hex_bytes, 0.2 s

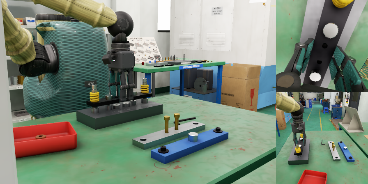R -57 195 938, 0 100 0, -64 0 77, 46. Base. Camera 1125, 0 19 98, 100 0 0

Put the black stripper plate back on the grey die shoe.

7FE80386D800800800ADE800800800
